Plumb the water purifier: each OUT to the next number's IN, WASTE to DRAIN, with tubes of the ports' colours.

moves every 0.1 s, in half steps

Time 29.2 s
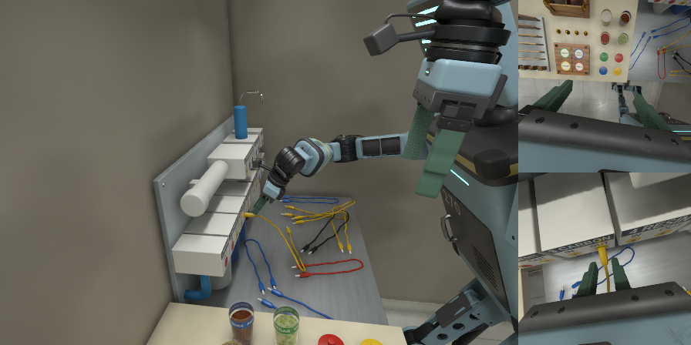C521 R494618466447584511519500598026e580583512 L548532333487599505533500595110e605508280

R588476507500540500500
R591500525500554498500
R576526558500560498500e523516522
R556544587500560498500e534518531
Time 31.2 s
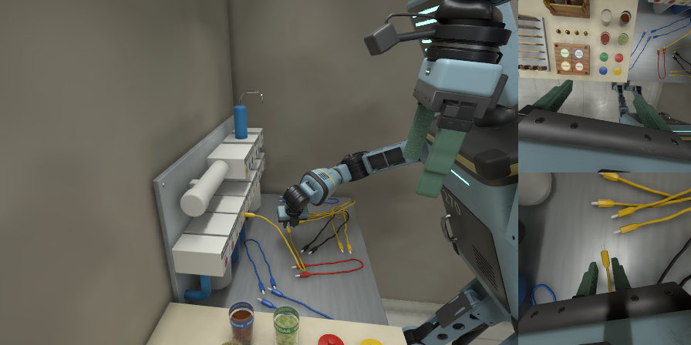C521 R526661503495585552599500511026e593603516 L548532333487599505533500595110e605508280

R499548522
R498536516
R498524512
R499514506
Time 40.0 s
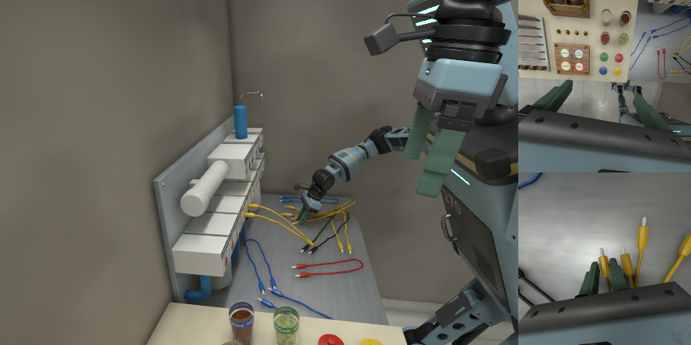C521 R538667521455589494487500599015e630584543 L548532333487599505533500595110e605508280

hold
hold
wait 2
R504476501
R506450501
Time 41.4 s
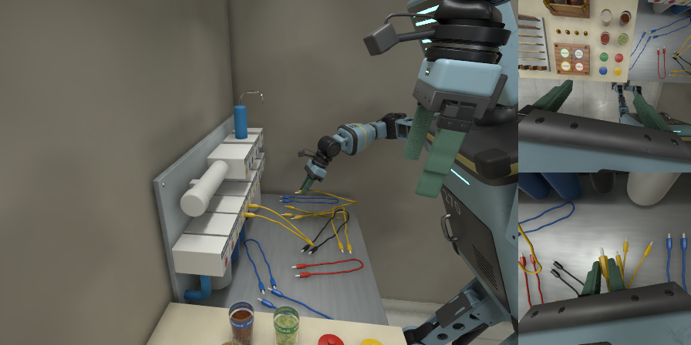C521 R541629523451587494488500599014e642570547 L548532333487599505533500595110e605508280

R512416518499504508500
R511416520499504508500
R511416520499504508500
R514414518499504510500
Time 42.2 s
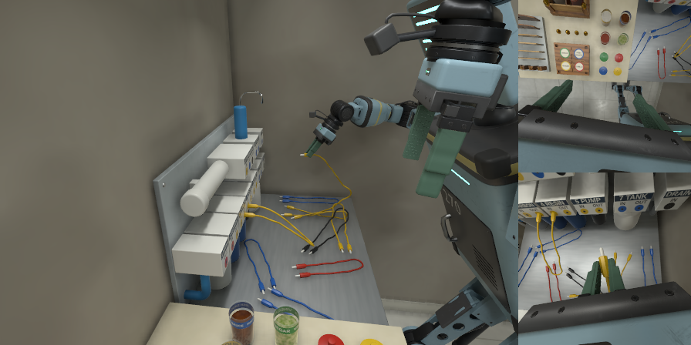C521 R547591531439579497495500600014e656559547 L548532333487599505533500595110e605508280

R517392525501510510500e514494500
R516384527500512512500e506500499
R516380529500514514500
R518376529500516512500
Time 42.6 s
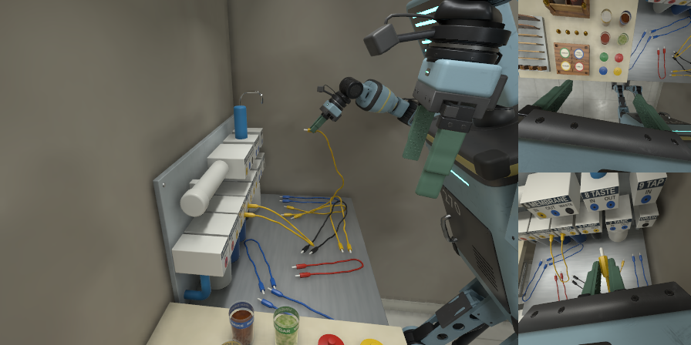C521 R551566537432573502503500600014e658558547 L548532333487599505533500595110e605508280

R518374529502516512500
R518380529502516512500
R515406524503512510500
R510436516501508506500
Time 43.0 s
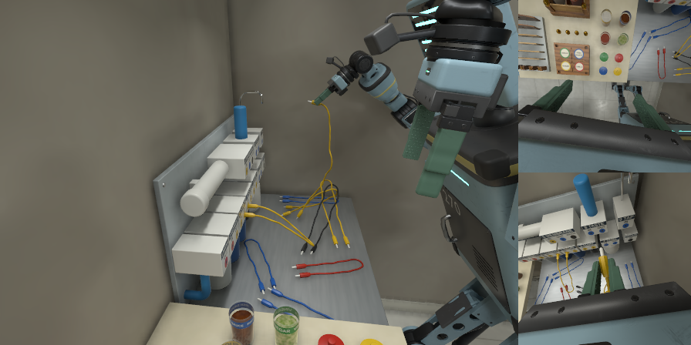C521 R556541543426567510514500599014e650558548 L548532333487599505533500595110e605508280

R505468507
R500490502500502502500
hold
R500502500
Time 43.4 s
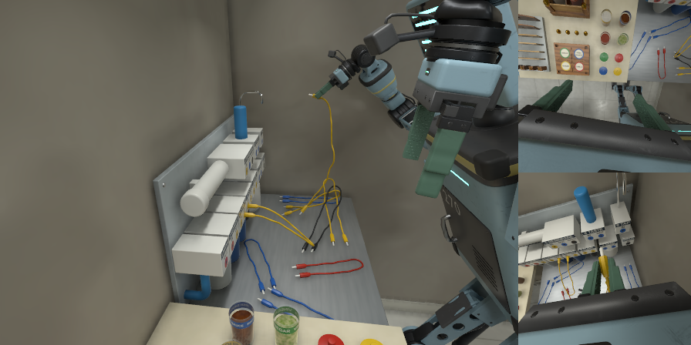C521 R556537544426566512516501599014e648558548 L548532333487599505533500595110e605508280

hold
hold
hold
hold
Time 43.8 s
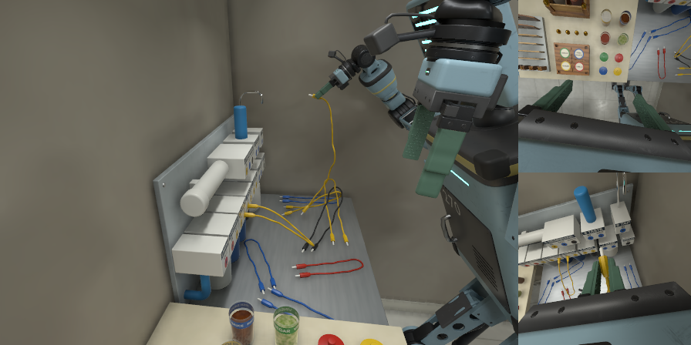C521 R556537544426566512516500599014e648558548 L548532333487599505533500595110e605508280

R500510500
R500506500
R500444500e450488497
R500386500e394468495 Le500496498
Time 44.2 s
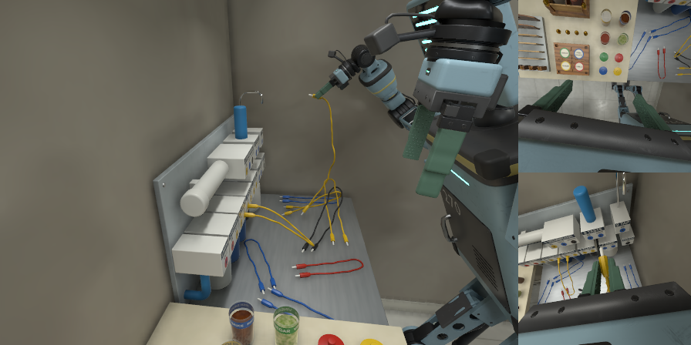C521 R556533544425566512516501599014e645557548 L548532333487599505533500594110e605508280

R498420498
R498474498
R500440502502502500500
R502386502
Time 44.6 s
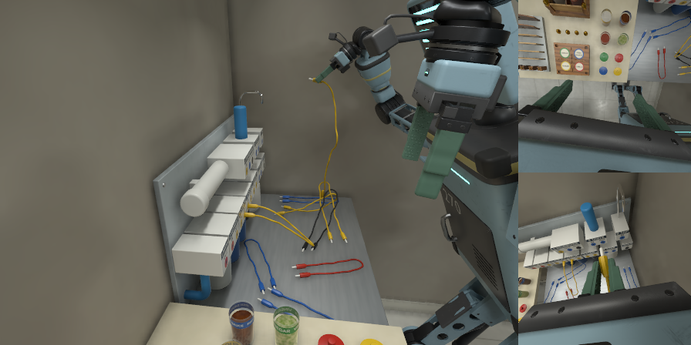C521 R556519544426566512516500599014e631551546 L548532333487599505533500595110e605508280

R499418496e449446478
Re497474493
R502460502
R501412504e472428470
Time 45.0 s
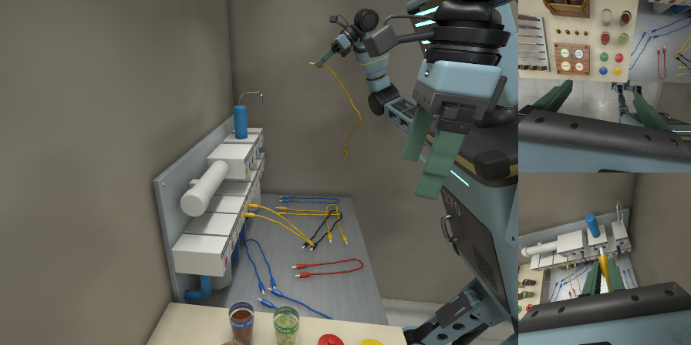C521 R556505544426566512516500599014e623542542 L548532333487599505533500595110e605508280

R498400498e481410463
R499442496e495446477
R500484500
hold
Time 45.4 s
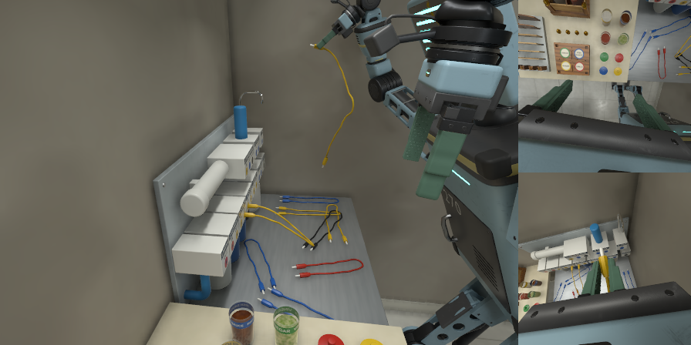C521 R556492543426566512516500599014e620529537 L548532332487599505533500595110e605508280

hold
hold
hold
hold
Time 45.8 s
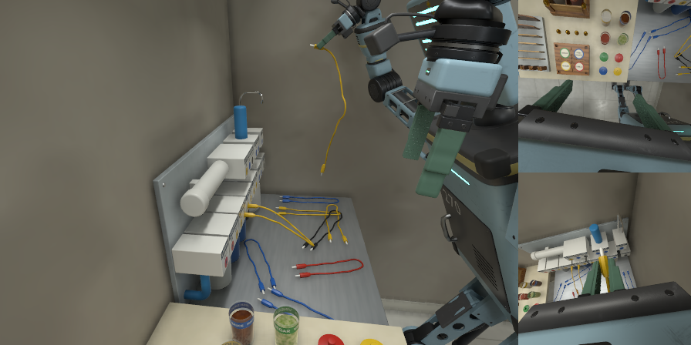C521 R556492544426566512516500599014e620530537 L548532333487599505533500595110e605508280

R500500500
hold
hold
hold
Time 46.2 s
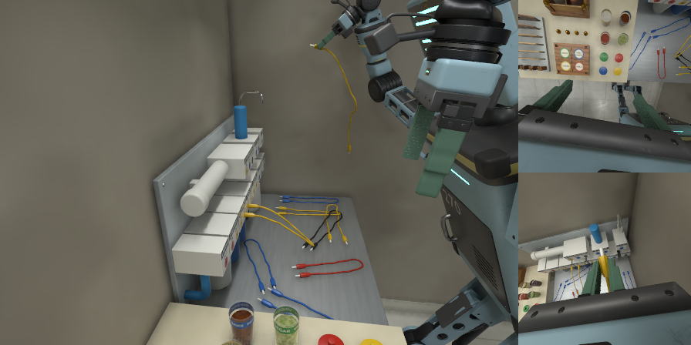C521 R556492544426566512516500599014e620529537 L548532333487599505533500595110e605508280

hold
hold
hold
hold
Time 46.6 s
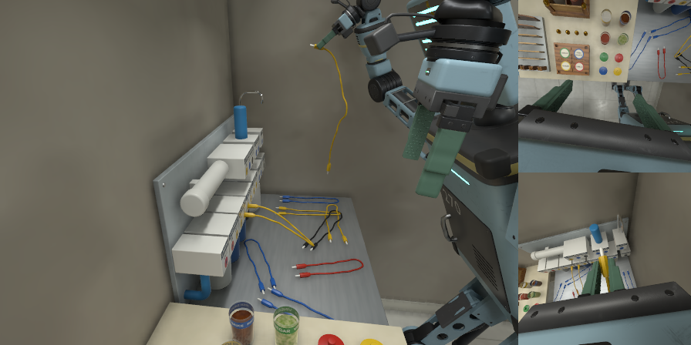C521 R556492544426566512516500599014e620529537 L548532333487599505533500595110e605508280

hold
hold
hold
hold
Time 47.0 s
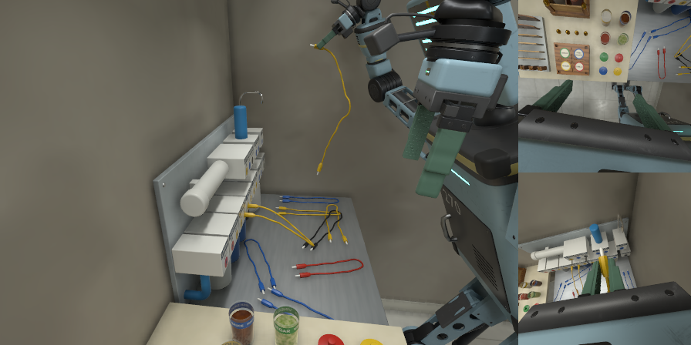C521 R556492544426566512516500599014e620529537 L548532333487599505533500595110e605508280

hold
hold
hold
hold
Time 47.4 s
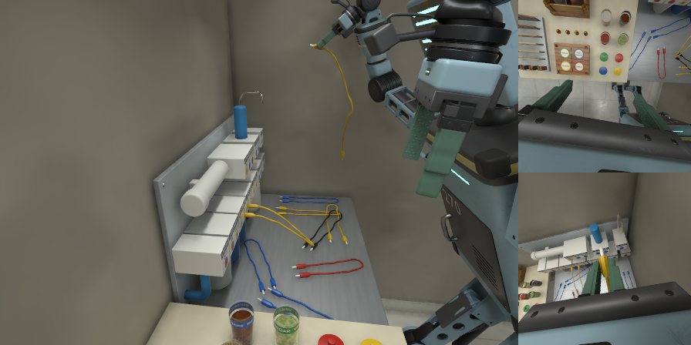C521 R556492544426566512516500599014e620529537 L548532333487599505533500595110e605508280

hold
hold
hold
hold
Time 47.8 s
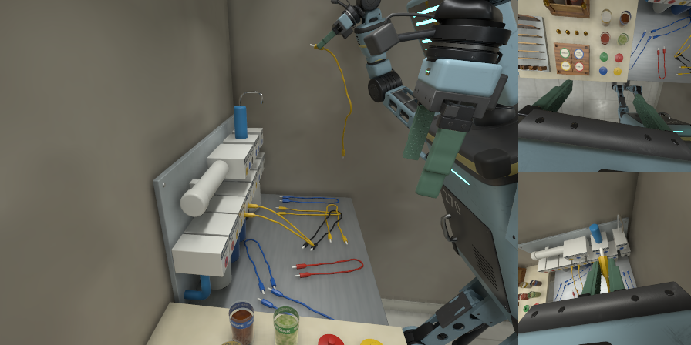C521 R556492544426566512516500599014e620529537 L548532333487599505533500595110e605508280

hold
hold
hold
hold
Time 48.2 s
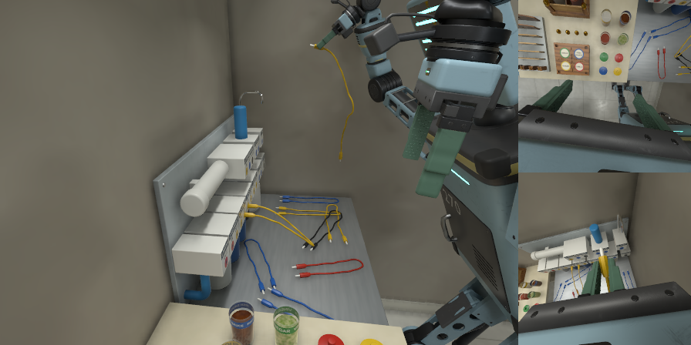C521 R556492544426566512516500599014e620529537 L548532333487599505533500595110e605508280

hold
hold
hold
hold
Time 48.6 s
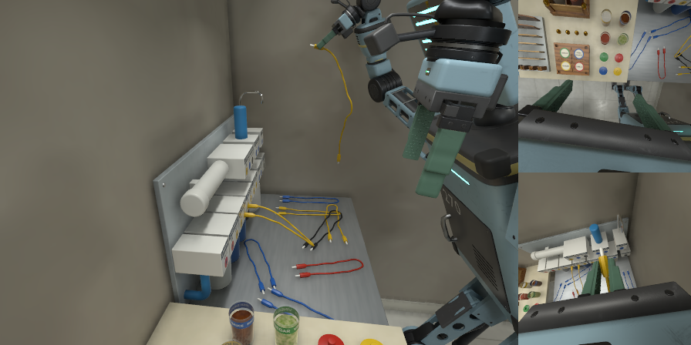C521 R556492544426566512516500599014e620529537 L548532333487599505533500595110e605508280

hold
hold
hold
hold
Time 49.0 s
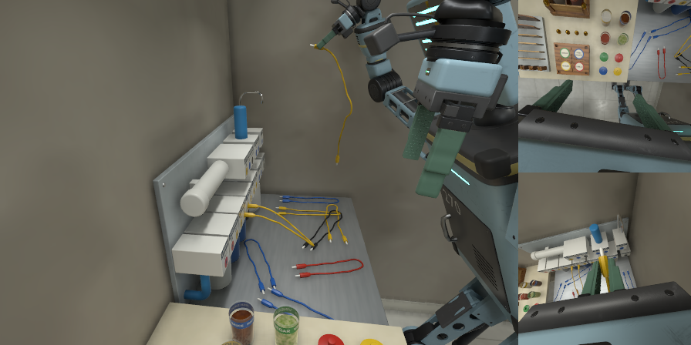C521 R556492544426566512516500599014e620529537 L548532333487599505533500595110e605508280

hold
hold
hold
hold
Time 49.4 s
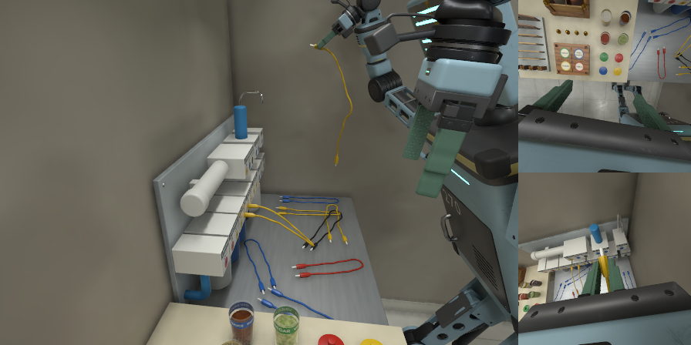C521 R556492544426566512516500599014e620529537 L548532333487599505533500595110e605508280

hold
hold
hold
hold
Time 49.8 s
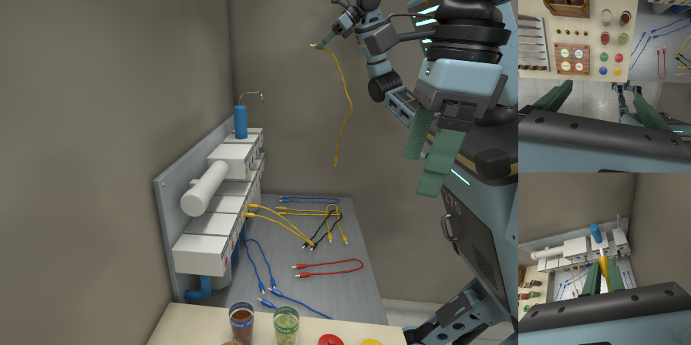C521 R556492544426566512516500599014e620529537 L548532333487599505533500595110e605508280

hold
hold
hold
hold
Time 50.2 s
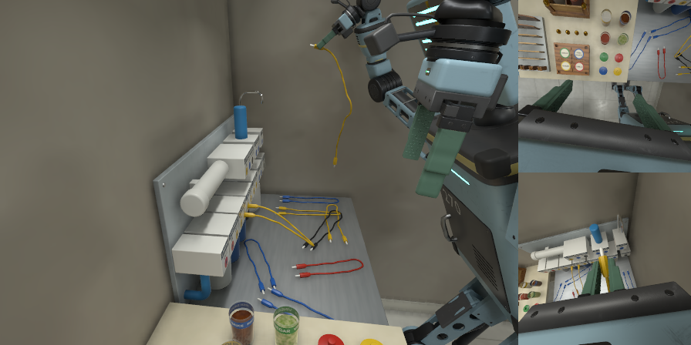C521 R556492544426566512516500599014e620529537 L548532333487599505533500595110e605508280

hold
hold
hold
hold
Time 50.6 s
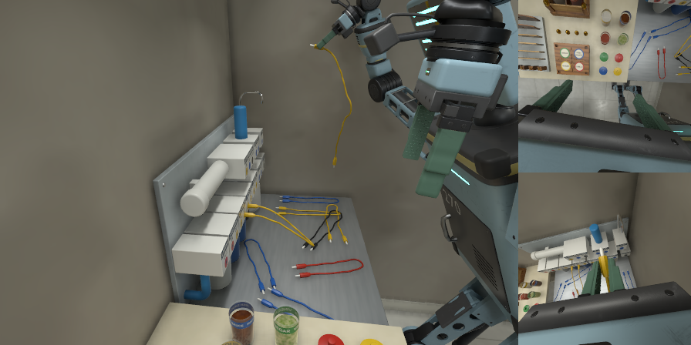C521 R556492544426566512516500599014e620529537 L548532333487599505533500595110e605508280

hold
hold
hold
hold
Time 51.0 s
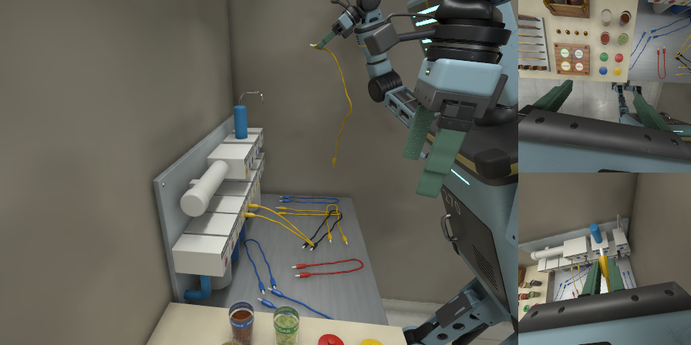C521 R556492544426566512516500599014e620529537 L548532333487599505533500595110e605508280

hold
hold
hold
hold
